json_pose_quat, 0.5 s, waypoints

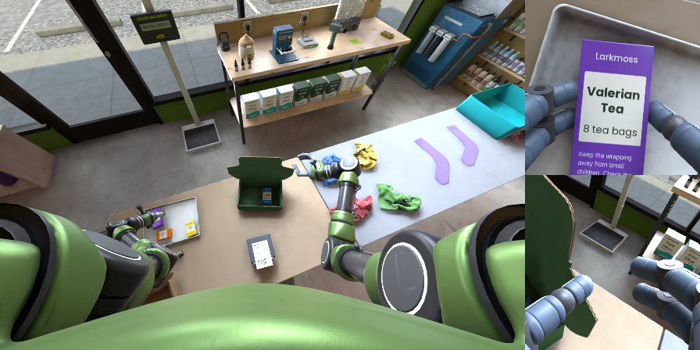R 583 -171 1084, 68 62 -39, 73 -58 36, 29, tips 0 -24 145, 12 22 146, -12 23 146. L 381 585 839, 36 20 -91, 48 -88 -1, 49, tips 0 33 145, 12 -33 147, -12 -33 146. Base. Head 0 60. Camera 100 2 1805, 50 0 -87, 0 -100 0
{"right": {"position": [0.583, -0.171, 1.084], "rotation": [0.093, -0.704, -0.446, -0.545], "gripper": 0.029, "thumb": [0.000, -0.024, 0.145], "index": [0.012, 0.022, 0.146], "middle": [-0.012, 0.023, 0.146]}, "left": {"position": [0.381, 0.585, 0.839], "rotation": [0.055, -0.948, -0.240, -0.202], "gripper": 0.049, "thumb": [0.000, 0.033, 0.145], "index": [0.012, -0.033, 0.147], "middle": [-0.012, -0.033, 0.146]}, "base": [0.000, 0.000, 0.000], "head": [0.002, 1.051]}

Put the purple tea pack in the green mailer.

{"right": {"position": [0.583, -0.172, 1.084], "rotation": [0.094, -0.704, -0.446, -0.545]}, "left": {"position": [0.437, 0.397, 0.896], "rotation": [0.032, -0.968, -0.150, -0.200], "gripper": 0.035, "thumb": [0.000, 0.025, 0.144], "index": [0.012, -0.025, 0.146], "middle": [-0.012, -0.027, 0.145]}}
